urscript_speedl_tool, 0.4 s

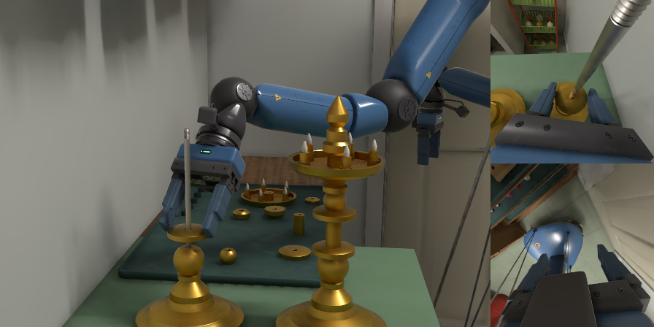R 495 388 1792, 0 100 0, 49 0 87, 94. L -82 299 929, -28 71 -65, -92 0 40, 59. Base. Camera 1230, 0 22 98, 100 0 0

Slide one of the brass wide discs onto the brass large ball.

speedl(in_tool([0.000, 0.000, 0.000, 0.00, 0.00, 0.00]), a=5) # right
rq_move(0) # right
speedl(in_tool([-0.024, 0.001, 0.026, 0.00, 0.00, 0.00]), a=5) # left
rq_move(54) # left
set_base([0.000, 0.000, 0.000])
